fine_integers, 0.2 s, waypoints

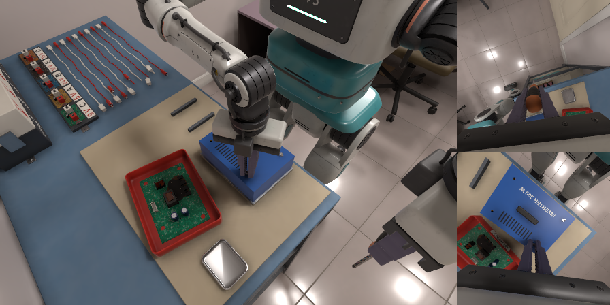R 394 84 95, 0 0 -100, -50 87 0, 8. L 406 362 253, 0 0 -100, 98 -18 0, 29. Base. Camera 615 302 614, -35 -45 -82, -74 67 -5
39430,8448,9480,8154,-30336,44,781,40588,36234,25316,-24076,-20153,69,2881,0,0,0

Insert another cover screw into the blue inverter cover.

39431,8450,9196,8146,-30341,36,0,40595,36231,25335,-24076,-20152,67,9,12,8,1
